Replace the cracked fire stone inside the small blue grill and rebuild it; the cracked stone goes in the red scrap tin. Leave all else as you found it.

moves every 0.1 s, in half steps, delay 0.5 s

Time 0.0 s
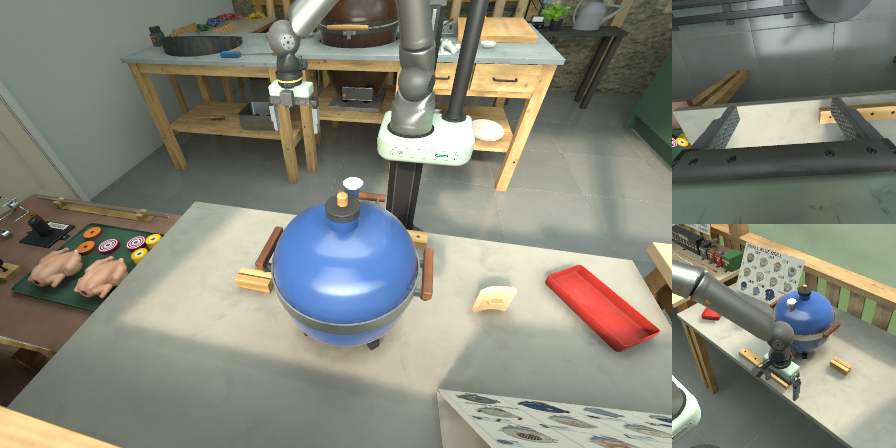C543 R465600458500600500597500475110e537495487

hold
R501498494
R504494485498500500460
R512488468498500500460
R518482449496500500460
R524474429496500500466
R530468416494500503500
R533466407492500503500
R535464403492500501500
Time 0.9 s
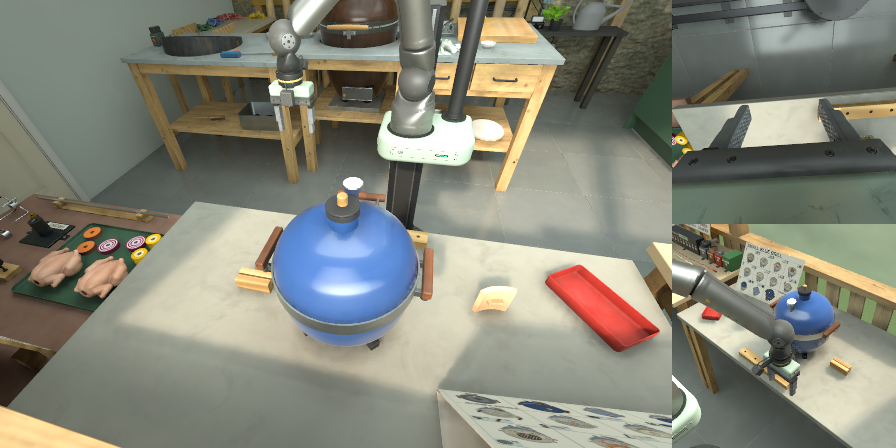C543 R466599455500600499597500475070e538495487

R533464403494500501500
R533464403494500501500
R535464403492500501500
R533464403492500501500
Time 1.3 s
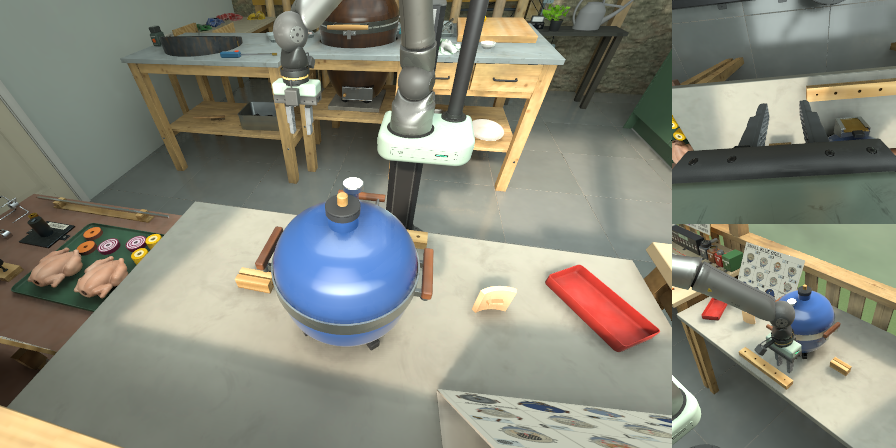C543 R473592437498600495597501475036e541494485

R533464403492500501500
R533464403492500503500
R535466403492500503500
R535464403492498501500
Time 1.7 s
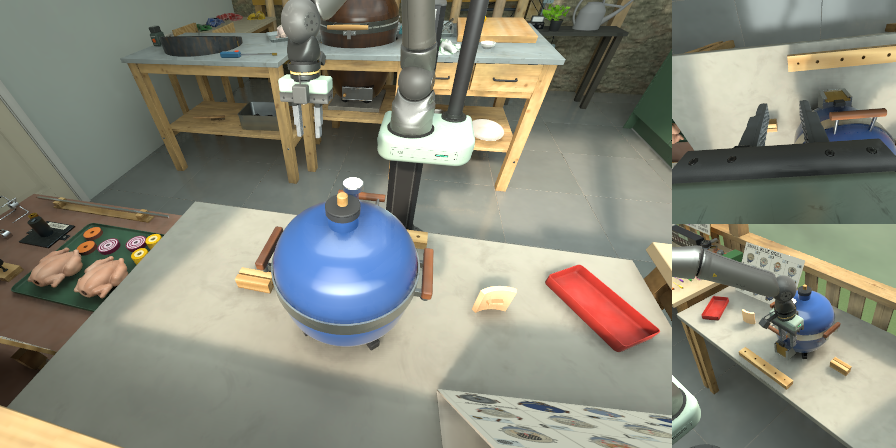C543 R480584415497599490597500475036e543495481

R533464403492498501500
R533464403492500501500
R533466403492500501500
R533466405492500503500
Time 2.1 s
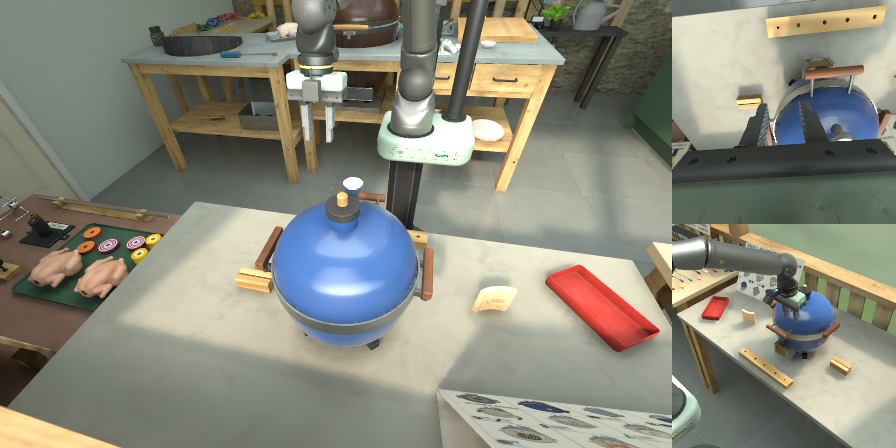C543 R488576394496599485597500475036e543498473

R530468414492500503500
R527472426494500501500
R518480445496500500500
R512488466
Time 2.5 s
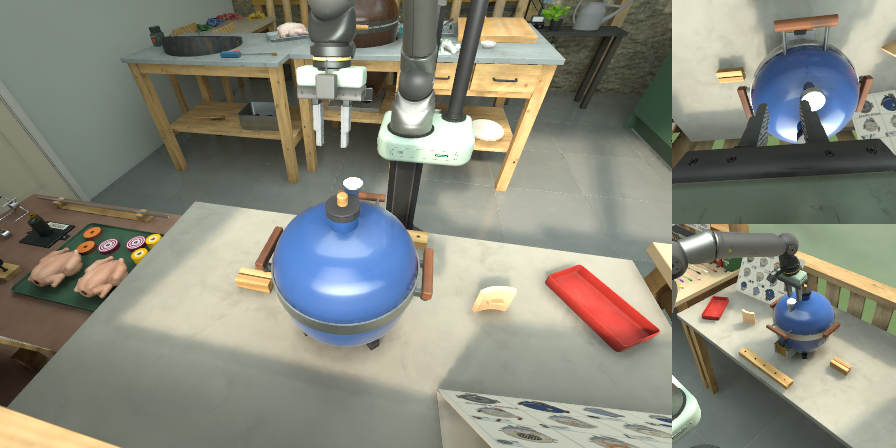C543 R495568373495598480597500476036e543503463

R506494483498500500500
R501498494498500500500
hold
hold
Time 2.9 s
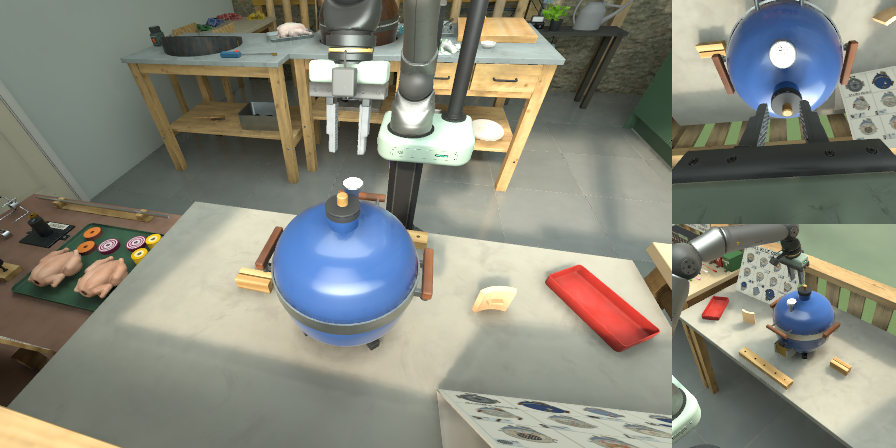C543 R501562356494597476597500475036e543509453

R500500498
R497504494
R492512487
R487522475
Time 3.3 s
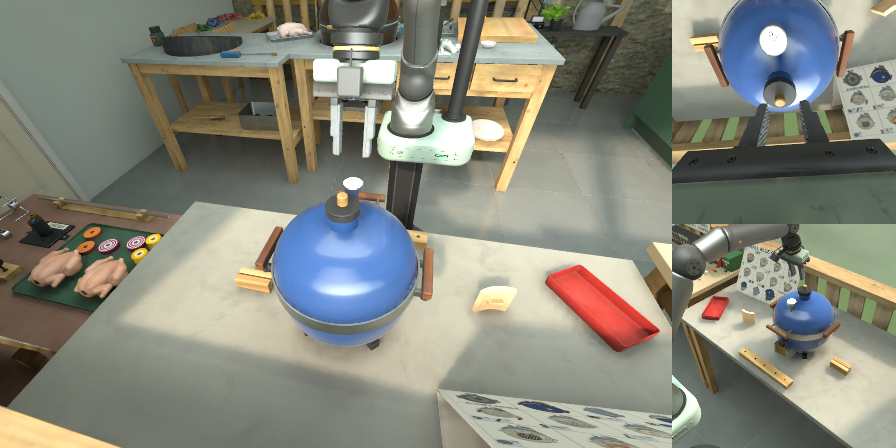C543 R501561354494597475597500475036e543510451

R484534468500502500500
R484544468
R486552471
R492552483
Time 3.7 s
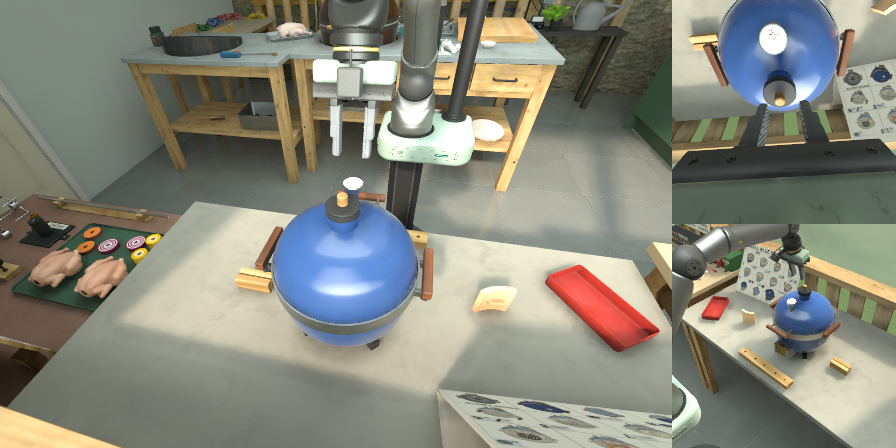C543 R500563352494597475597500475036e542511450

R497544492
R500530500
R502518500
R502508500
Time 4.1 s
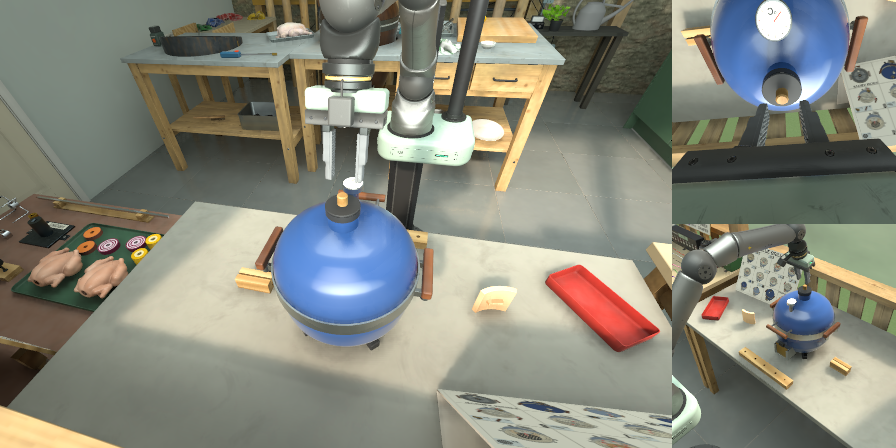C543 R497572346494597475597500475036e539518443

hold
hold
R500500500500500500464
hold
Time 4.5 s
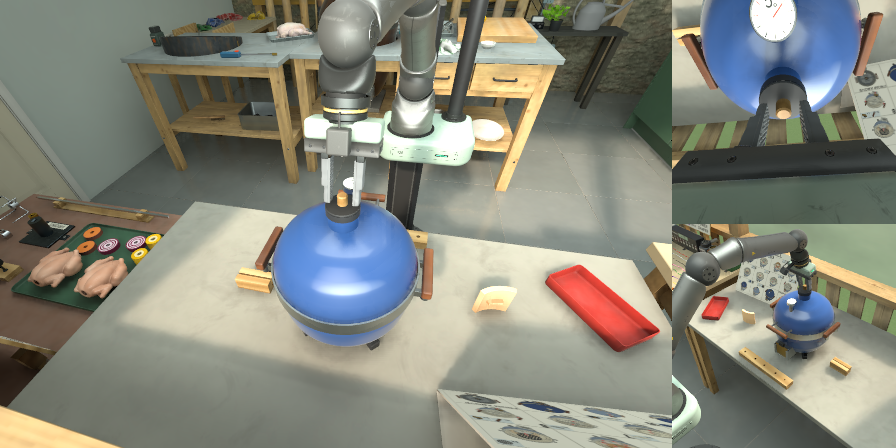C543 R497579345494597475597500475036e539519442

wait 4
R502500500
hold
hold
hold
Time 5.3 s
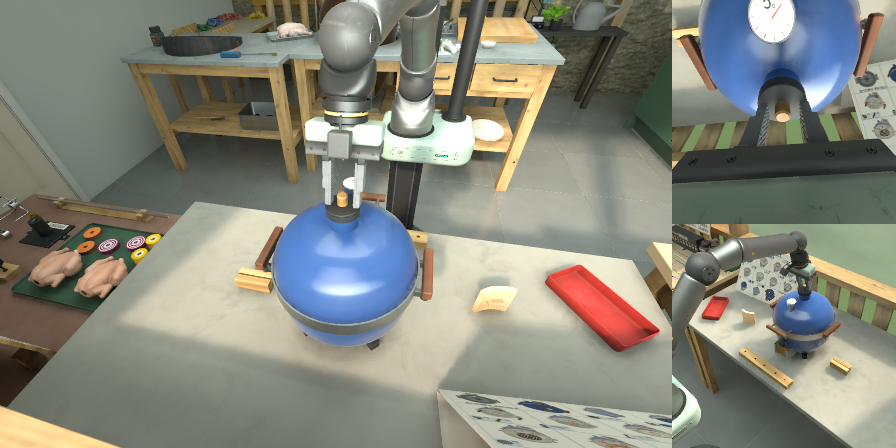C543 R497579345493597475597500475020e539519442

R502486500
R502474500
R500478500
R500492500
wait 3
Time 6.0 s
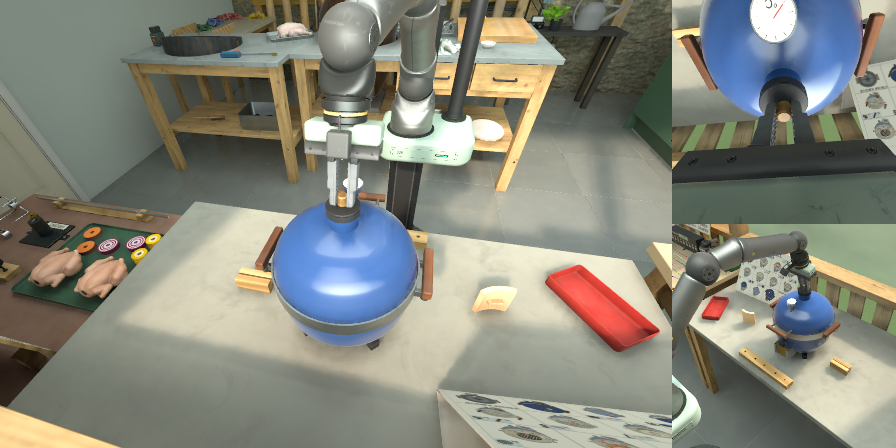C543 R497577345493597475597500475017e539519442

R500492500
R500484500
R494474503
R487468510500502500500
R472476519500504500500
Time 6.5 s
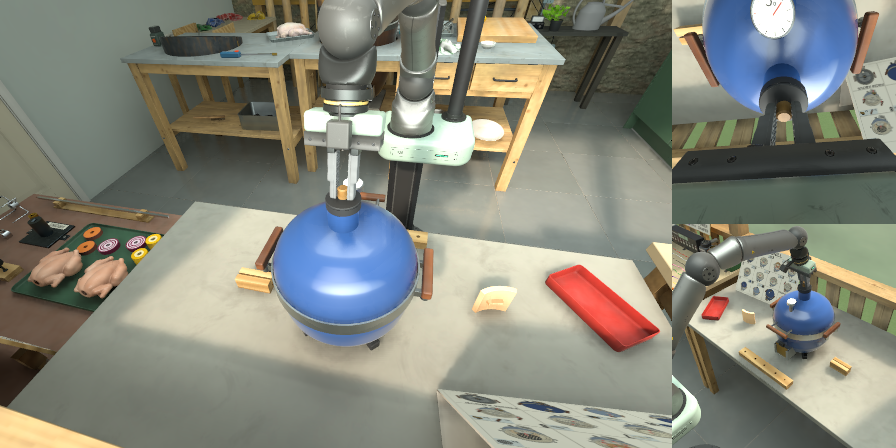C543 R497576345494597475597500475017e539519442

R453492532500506500500
R435514542500508500500
R425532549500508500500
R424546552500510500500
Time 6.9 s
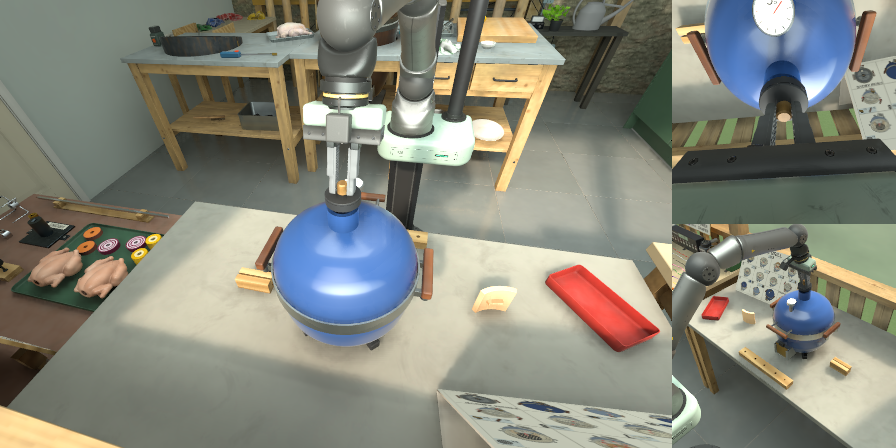C543 R496571346493597475597500475017e538518443

R426552551500510500500
R428558551500508500500
R429564549500508500500
R431568547500508500500e476510501
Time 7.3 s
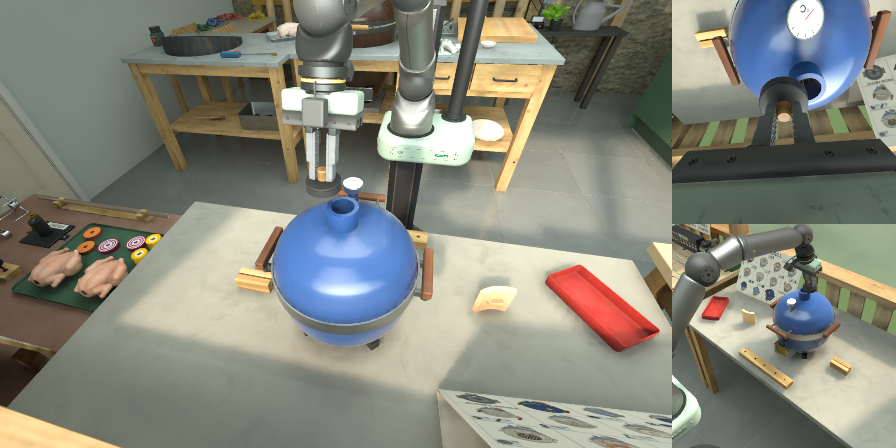C543 R485572353492597475595500470017e534516447

R435570544500508500500e473514497
R437574542500508500500
R440578539500508500500
R444580537500508500500
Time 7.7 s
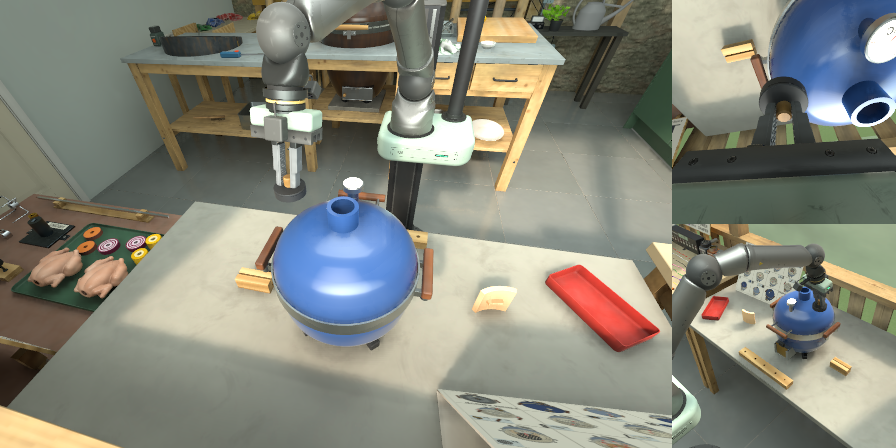C543 R469584365491597476593500463017e528516450

R448584537500506502500
R450586534500506502500
R455590532500506500500
R461594527500506500500
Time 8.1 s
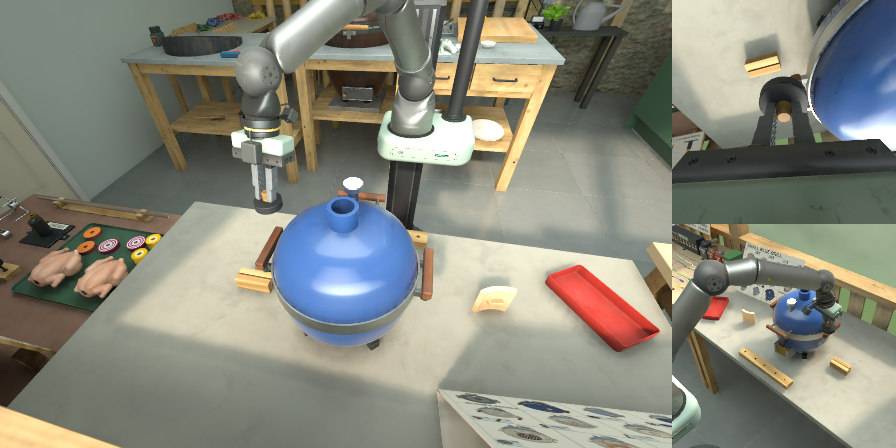C543 R453602375490597477590499457017e521520450

R466596522
R476596517500502500500
R481594512500502500500
R489580507
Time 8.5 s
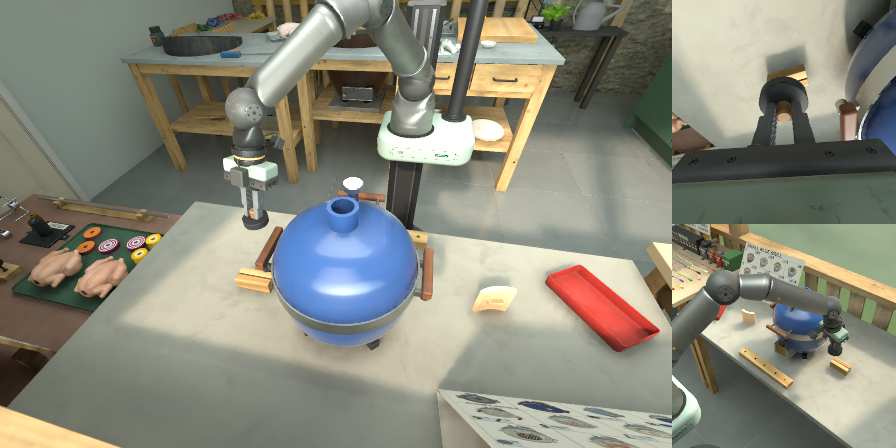C543 R443619382488597477588500453017e512527448

R496562502
R500542500
R500530500
R500518502
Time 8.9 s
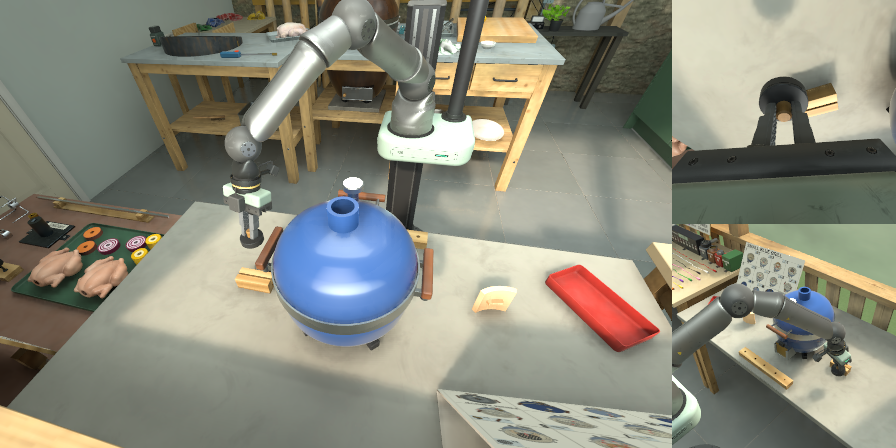C543 R436641386488597478587500451017e504538446

R500512502
R500506500
R500506500500500500519
hold
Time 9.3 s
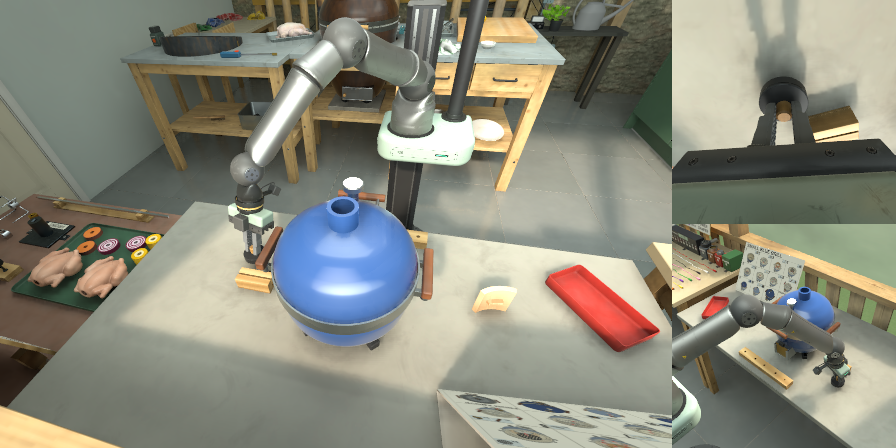C543 R435653387488597478587500451017e501544444

hold
hold
hold
hold
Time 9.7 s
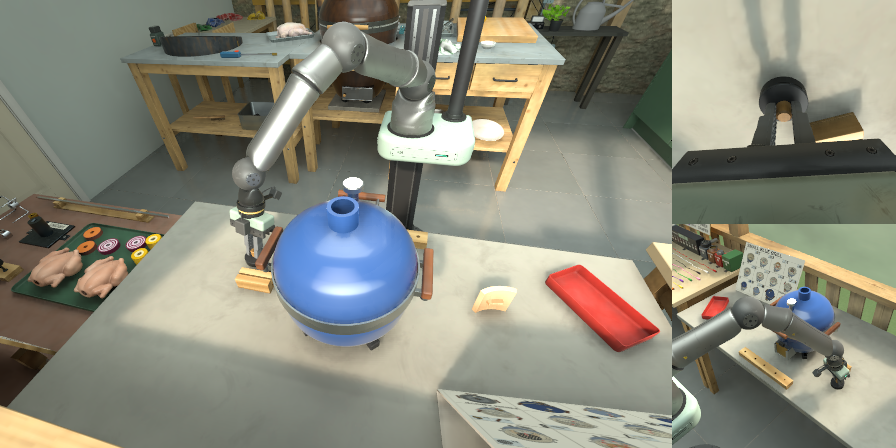C543 R435655387487597478587500451018e500545444

R500502500
R500488500e502486496
R500468500e502468496
R500454498e502456500
R500452500e502454502
R500456500e500456500
R500468500e498464498
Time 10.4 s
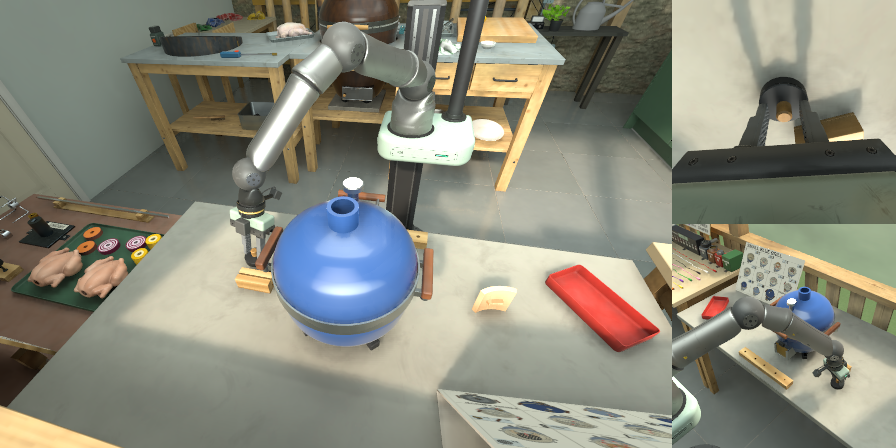C543 R435654387488597478587500451036e500544444

R500486500
hold
hold
hold
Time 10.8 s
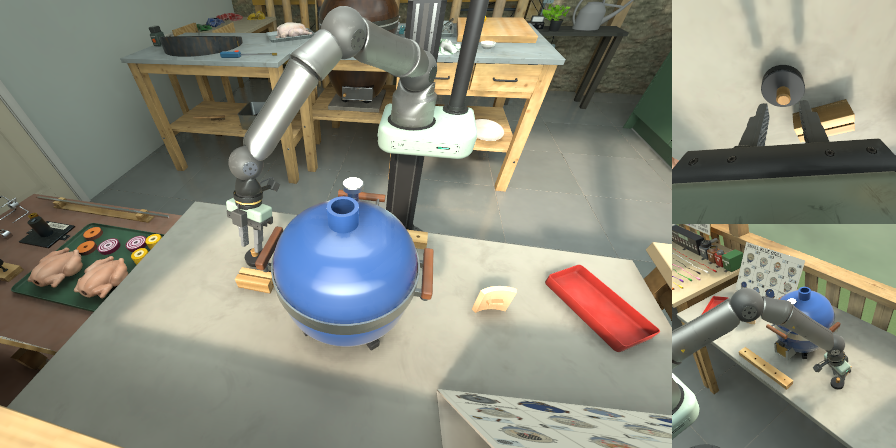C543 R435645387487597478587500451036e501534444

hold
R500490500
R500476500
R502454500500502500500
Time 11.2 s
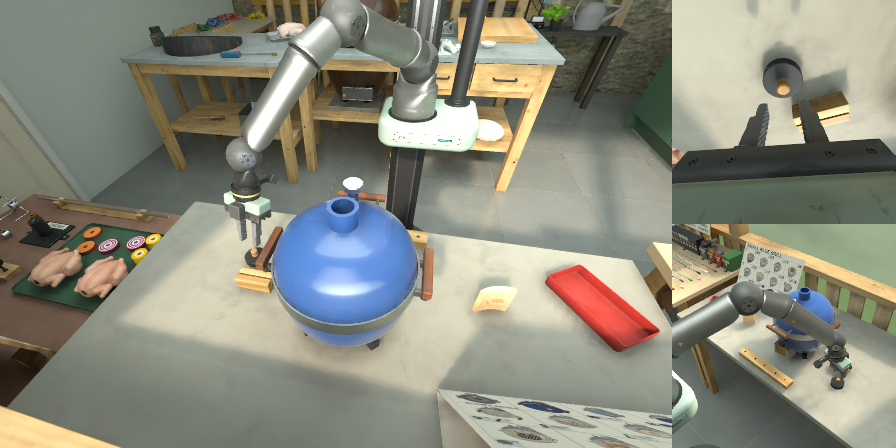C543 R435642387487597478587500451036e501532444

R504434498500502500536
R511414495500502500500
R517402492502506498500
R525396489502508498500
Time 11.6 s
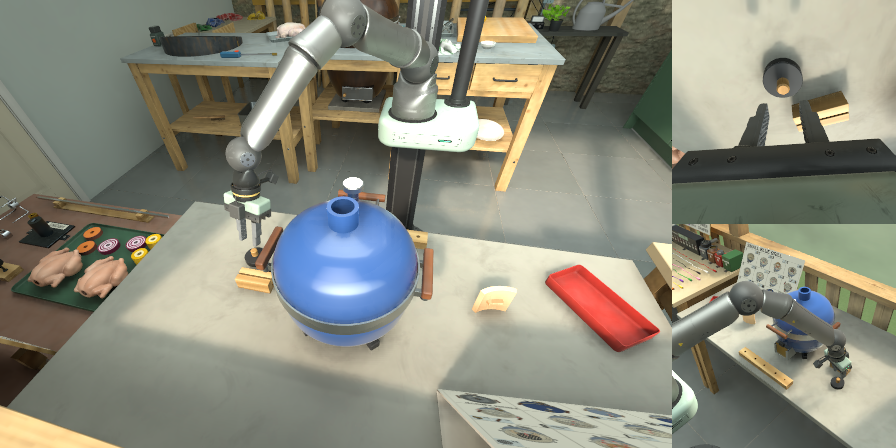C543 R435641387487597478587500451036e501530444

R534400484502512498500
R546406478504516498500
R555412473504518498500
R563420470504520498500
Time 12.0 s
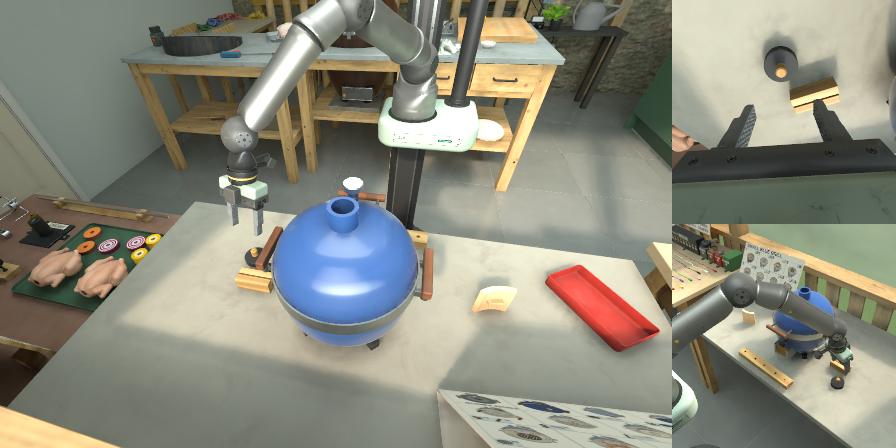C543 R437625386487597478586500449072e507520447

R571428467504524498500
R578436462506526497500
R582444460505526495500
R586452459503528496500
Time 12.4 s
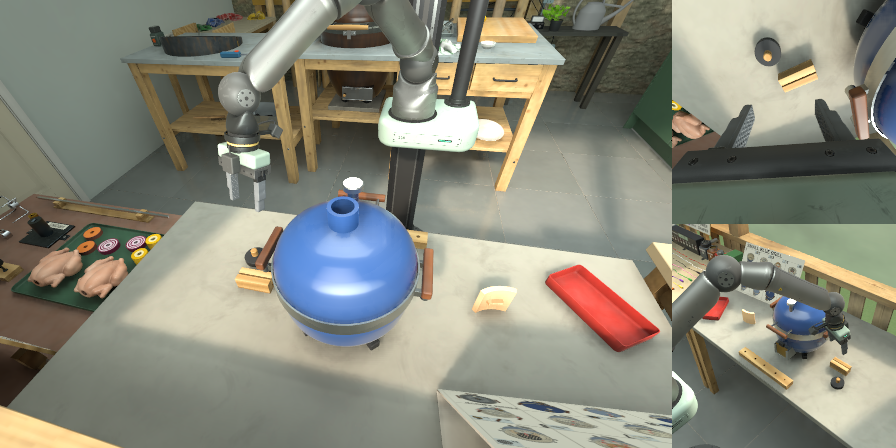C543 R445603382486597481580500440072e519510447

R590460459503530496500
R593464454503530494500
R593470454503530494500
R593476454503530494500
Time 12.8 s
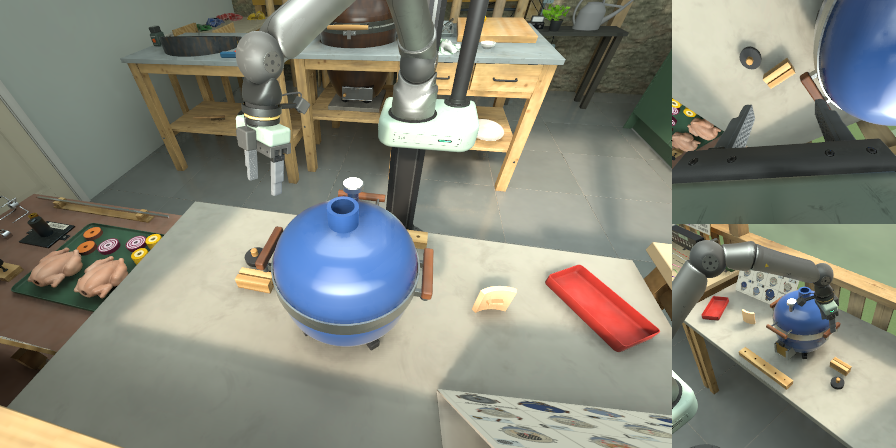C543 R461588375485598486568500427072e532505445

R597480454503532494500
R597484454503532494500
R597488454501532494500
R597492454501532494500
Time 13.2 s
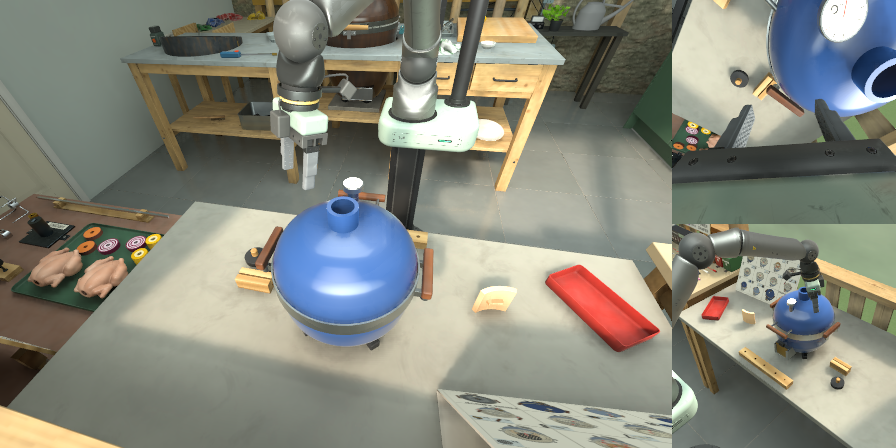C543 R481579365487599492549499413072e543505442

R599496452501532494500
R599498452501532494500
R599500454499532492500
R597504454499532492500
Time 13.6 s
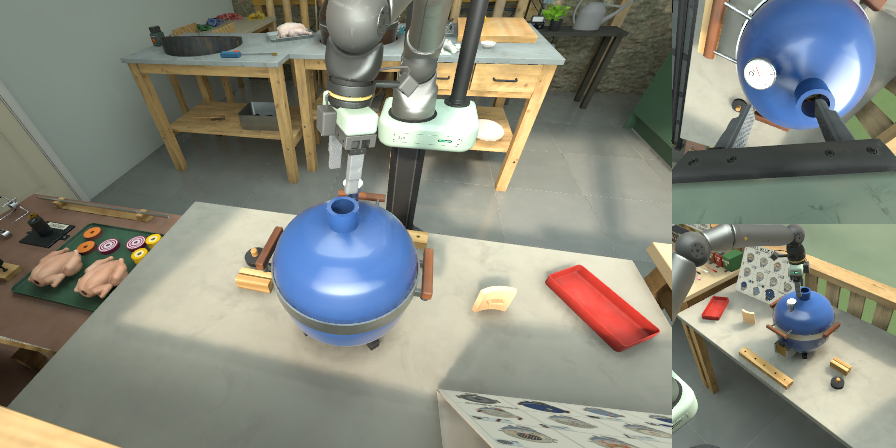C543 R503574355490599497527500404072e551508436

R595506452499530494500
R584508458499526494500
R569506468499522494500
R546504478500516496500
